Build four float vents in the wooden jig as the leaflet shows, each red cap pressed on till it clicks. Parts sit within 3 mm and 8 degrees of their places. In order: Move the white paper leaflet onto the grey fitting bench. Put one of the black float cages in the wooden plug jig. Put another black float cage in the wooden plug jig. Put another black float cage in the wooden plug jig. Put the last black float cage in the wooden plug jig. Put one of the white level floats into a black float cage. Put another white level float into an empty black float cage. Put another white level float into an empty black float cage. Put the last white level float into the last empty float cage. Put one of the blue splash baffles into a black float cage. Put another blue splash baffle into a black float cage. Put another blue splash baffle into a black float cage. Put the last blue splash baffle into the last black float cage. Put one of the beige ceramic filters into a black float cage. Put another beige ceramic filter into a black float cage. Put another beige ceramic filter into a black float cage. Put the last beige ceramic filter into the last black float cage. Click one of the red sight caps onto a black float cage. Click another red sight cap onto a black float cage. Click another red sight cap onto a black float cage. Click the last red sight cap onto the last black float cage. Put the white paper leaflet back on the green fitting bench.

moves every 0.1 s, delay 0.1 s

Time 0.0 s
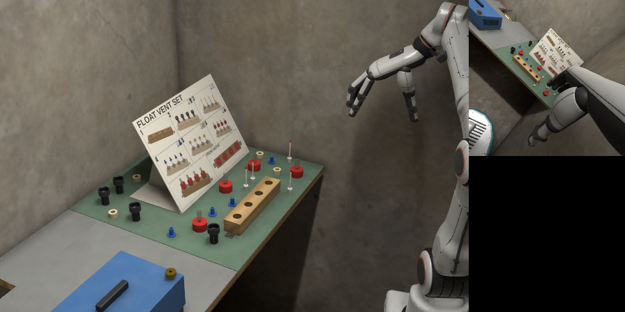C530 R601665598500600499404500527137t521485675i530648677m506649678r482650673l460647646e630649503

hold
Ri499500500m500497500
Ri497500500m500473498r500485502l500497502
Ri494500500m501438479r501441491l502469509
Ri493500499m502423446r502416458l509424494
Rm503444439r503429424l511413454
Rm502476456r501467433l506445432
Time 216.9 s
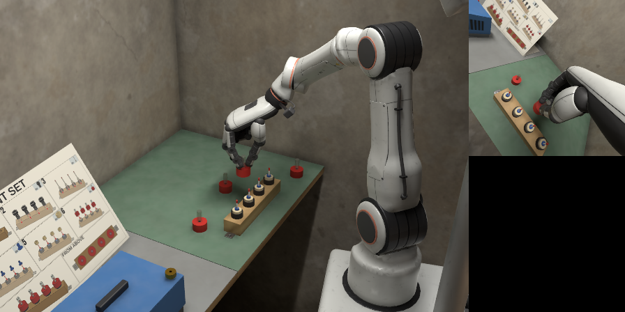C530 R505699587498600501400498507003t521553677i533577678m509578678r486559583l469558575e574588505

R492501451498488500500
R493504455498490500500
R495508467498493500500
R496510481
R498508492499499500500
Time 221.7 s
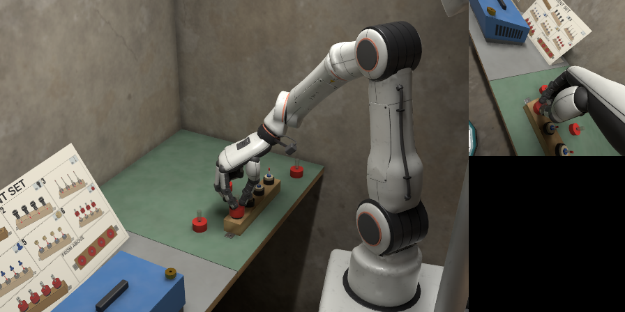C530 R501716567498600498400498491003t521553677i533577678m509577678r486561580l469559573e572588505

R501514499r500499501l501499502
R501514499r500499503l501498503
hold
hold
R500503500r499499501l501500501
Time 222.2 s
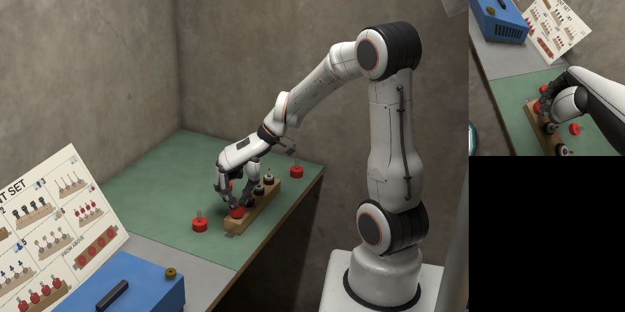C530 R501716567498600498400498492003t521552676i534576678m509577678r486560583l469558575e572588505

R501505499m499498499l501500501
R501504499t500503499i499501500m499501499r500499503l501499502
R501500499t500498500i500506500m500506500r500497505l501499506
R501500499t500494500i500509500m500509500r501496506l500499505
Rt500493500i500509500m500508500r500497505
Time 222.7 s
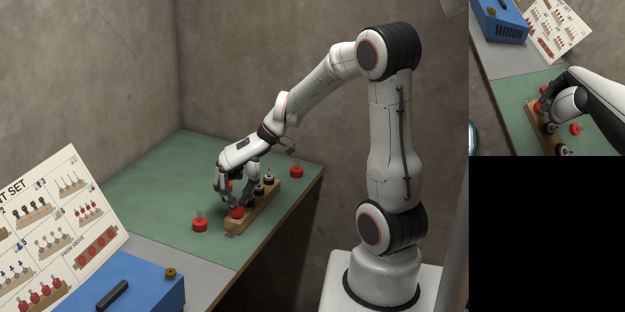C530 R501716567499600498400499491010t521551676i534581678m509582677r486556589l470556581e572588505

Rr500500503l500500502
Rr500501502l500500502
Rr500501502l501500502
Rr500501502
R500498500l501499501
R500491500i500499500l500499501
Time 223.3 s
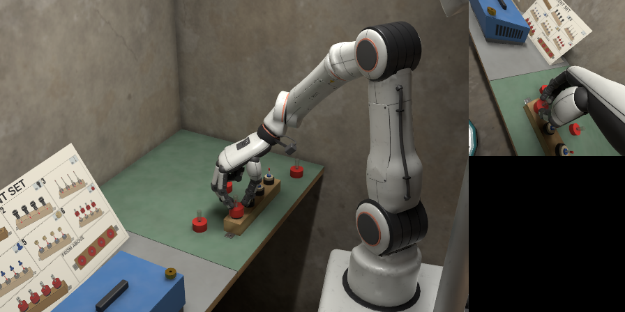C530 R501716567499600498400499491020t521546676i533587678m509587677r486556593l470556584e572588505

R500482499
R499475499
R496473499500501500500
R484480499499503499500
R471490499499506499500
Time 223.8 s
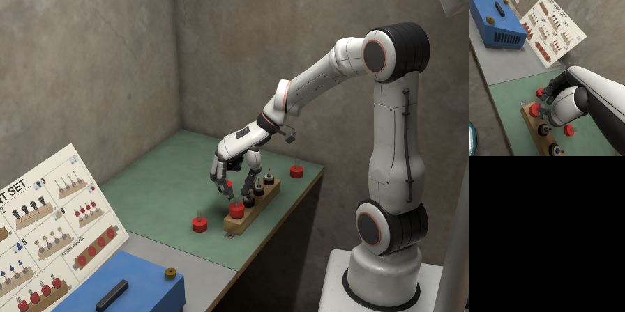C530 R499705567499600498400498492019t521546676i533586678m509587677r486556594l470555584e574587499

R461500499500509500500
R458508498501511501500
R461516497501511501500
R468522498501509501500
R480522499501506502500
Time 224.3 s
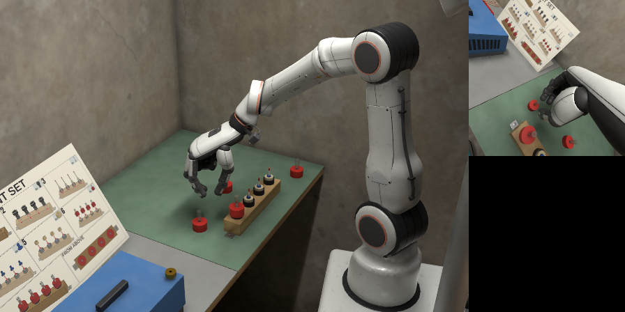C530 R479709566500600498400500510020t521546676i533586678m509587677r486557594l470555584e567588504

R493518499501504502500
R500510500
R501503500
hold
R501500499
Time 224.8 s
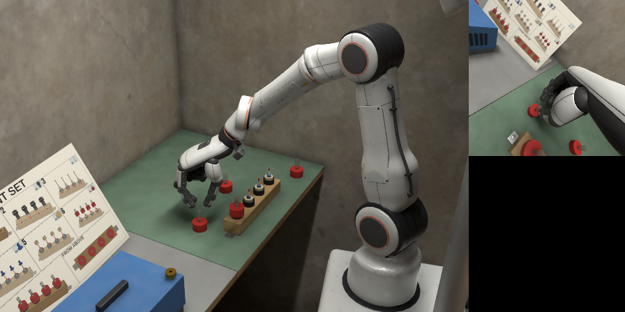C530 R475715566499600498401499515020t521546676i533586678m509587677r486557594l470555584e565589506

hold
hold
hold
R501505499501500500500
R501511499
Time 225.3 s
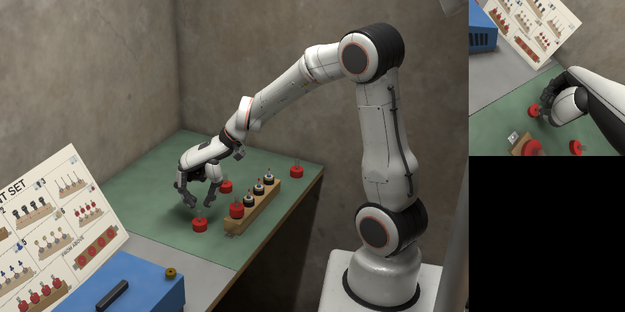C530 R475715566498600499401499515020t521546676i533586678m509587677r486557594l470555584e565589506

R501516499
R501517500
R501517500
R501516500t500501500i500498500m500498500
R501512500t500504500i500496500m500496500
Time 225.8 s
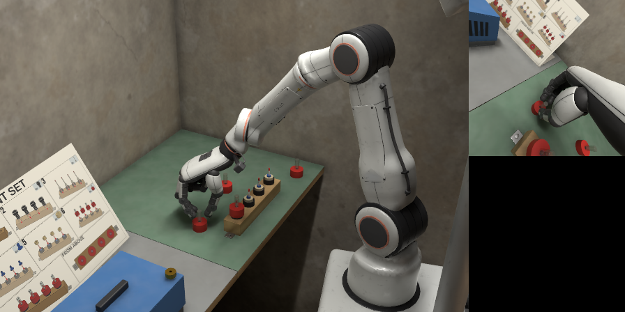C530 R475725566499600499401499515019t521546676i533586678m509587677r486557594l470555584e560591511

R501508499i500496500
Ri500496500m500496500
Rt500503500i500495500m500496500
R500499500t500503500m500496500
Rt500503500i500495500m500496500
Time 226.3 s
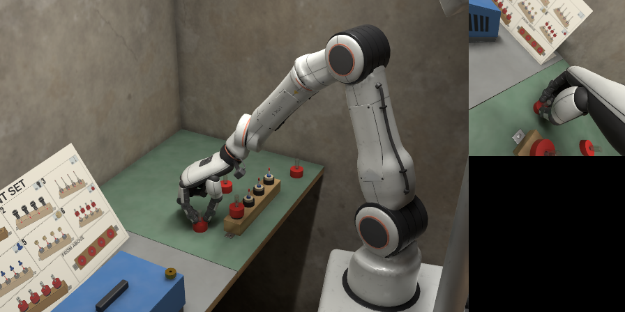C530 R475727566499600499401499515008t521551676i534580678m509581678r486557594l470555584e560592512

Rt500503500i500495500m500496500
Rt500499500i500497500m500496500
Rt500501500i500499500m501500500
Rt501506498i499498499m500499499r500501498l501501498
R501498500t501505499i500499499m500500499r500500496l501501496
